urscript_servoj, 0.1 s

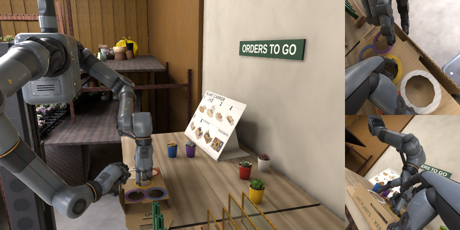R joints -31 76 -47 108 32 57 -2, 284 -268 79, 55 55 -64, 47 43 77, 47, tips 19 3 123, 27 89 124, 6 44 75, -13 40 67. L joints 57 3 -88 83 54 -68 2, 356 -176 39, 4 43 -90, 5 90 44, 70, tips 18 3 124, 31 -123 115, 6 -44 75, -13 -41 67. Torso joints 803. Base. Camera 285 -1101 540, 20 94 -26, 98 -21 -1
servoj([-0.5426, 1.3266, -0.8140, 1.8868, 0.5615, 0.9906, -0.0288]) # right
rq_move(130) # right
set_thumb([0.019, 0.003, 0.123]) # right
set_index([0.027, 0.089, 0.124]) # right
set_middle([0.006, 0.044, 0.075]) # right
set_ring([-0.013, 0.040, 0.067]) # right
servoj([0.9881, 0.0507, -1.5331, 1.4475, 0.9467, -1.1788, 0.0271]) # left
rq_move(68) # left
set_thumb([0.018, 0.003, 0.124]) # left
set_index([0.031, -0.123, 0.115]) # left
set_middle([0.006, -0.044, 0.075]) # left
set_ring([-0.013, -0.041, 0.067]) # left
set_torso([0.803])
set_base([0.000, 0.000, 0.0000])

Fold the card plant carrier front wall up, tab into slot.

servoj([-0.5332, 1.3246, -0.8134, 1.8813, 0.5608, 0.9908, -0.0219]) # right
rq_move(170) # right
set_thumb([0.017, 0.009, 0.123]) # right
set_middle([0.006, 0.044, 0.076]) # right
set_ring([-0.013, 0.040, 0.066]) # right
servoj([0.9992, 0.0051, -1.5583, 1.3874, 0.9646, -1.2120, 0.0179]) # left
rq_move(72) # left
set_thumb([0.018, 0.004, 0.124]) # left
set_index([0.031, -0.121, 0.116]) # left
set_middle([0.006, -0.044, 0.074]) # left
set_ring([-0.013, -0.041, 0.066]) # left
set_base([0.000, 0.000, 0.0002])
